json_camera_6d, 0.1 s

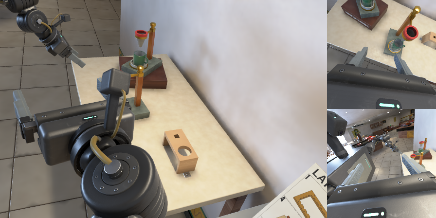R -148 -24 417, -54 -52 67, 83 -20 52, 110. L -325 -192 1063, 48 44 76, 50 58 -64, 76. Base. Camera 1567, 13 -78 -61
{"right": {"position": [-0.148, -0.024, 0.417], "rotation": [0.134, -0.833, -0.537, 0.831, -0.201, 0.518], "gripper": 0.110}, "left": {"position": [-0.325, -0.192, 1.063], "rotation": [0.723, -0.688, -0.058, 0.499, 0.579, -0.645], "gripper": 0.076}, "base": [0.000, 0.000, 0.000]}

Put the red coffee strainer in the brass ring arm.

{"right": {"position": [-0.149, -0.025, 0.417], "rotation": [0.133, -0.833, -0.537, 0.831, -0.201, 0.518], "gripper": 0.110}, "left": {"position": [-0.332, -0.199, 1.066], "rotation": [0.717, -0.695, -0.049, 0.515, 0.576, -0.635], "gripper": 0.076}, "base": [0.000, 0.000, 0.000]}
